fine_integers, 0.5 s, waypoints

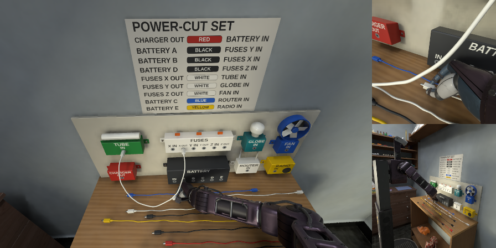R 522 -27 827, 6 50 -87, 99 -11 0, 2, tips 13 27 105, 14 48 106, 6 37 57, -8 34 51, -18 33 47. Base. Head -8 38. Camera 137 -15 1518, 78 -11 -61, -14 -99 0
52180,-2731,82674,-20381,-18327,-5501,243,1257,2744,10467,1378,4808,10586,551,3685,5724,-836,3447,5086,-1790,3272,4671,0,0,0,-1364,6564

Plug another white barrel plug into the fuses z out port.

43153,-3612,88472,-21620,-13769,-6039,0,1376,3632,10222,1486,3891,10279,554,3692,5445,-837,3570,4859,-1820,3473,4385,13,-18,1,-1363,6564
